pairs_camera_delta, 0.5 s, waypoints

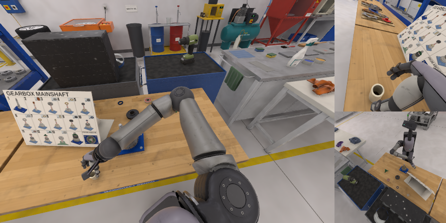R -320 246 471, -22 89 40, -87 -37 34, 59, tips 12 3 104, 20 74 106, 5 74 105, -8 34 55. Base. Head -35 48. Camera 585, 0 -67 -74

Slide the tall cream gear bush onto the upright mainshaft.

position x=-8 y=+34 z=+24 rotation rx=+0.0 ry=-0.1 rz=+0.1 grip=-20 thumb thumb_x=+0 thumb_y=+11 thumb_z=+0 index index_x=+0 index_y=-5 index_z=+0 middle middle_x=+0 middle_y=-7 middle_z=-1 ring ring_x=+0 ring_y=+0 ring_z=+0 | head pan=+0.1 tilt=+0.0
